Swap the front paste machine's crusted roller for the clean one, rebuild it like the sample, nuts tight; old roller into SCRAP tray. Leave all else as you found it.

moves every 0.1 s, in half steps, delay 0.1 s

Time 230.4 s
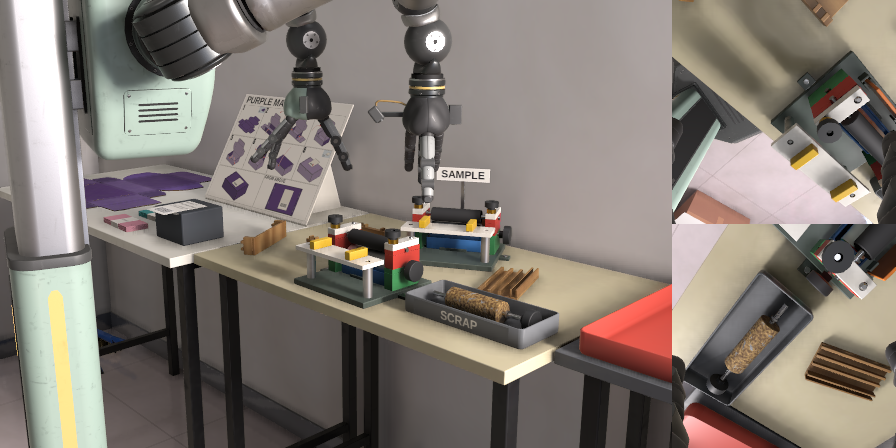C514 R535564579499600499505501600126t500424645i523602629m500574647r477602629e529465510 L484564636499600499599501488126t500576645i523397629m500426647r477397629e446456689

hold
hold
hold
hold
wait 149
done
